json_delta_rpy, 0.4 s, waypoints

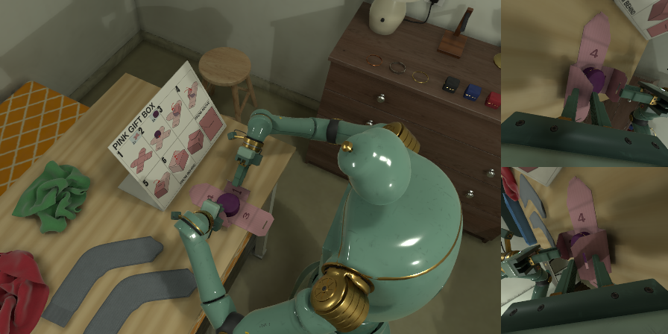R 499 -67 71, 1 76 -66, -2 -66 -76, 30. L 503 63 64, -1 -65 -76, -2 -76 65, 22. Base. Camera 194 560 1226, 21 -51 -84, -90 -44 4

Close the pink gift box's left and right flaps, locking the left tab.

{"right": {"position": {"x": 0.1, "y": 0.6, "z": 19.2}, "rotation": {"roll": 7.2, "pitch": -0.1, "yaw": 0.0}}, "left": {"position": {"x": 0.5, "y": 0.0, "z": 15.4}, "rotation": {"roll": -11.5, "pitch": 0.2, "yaw": -0.1}}}
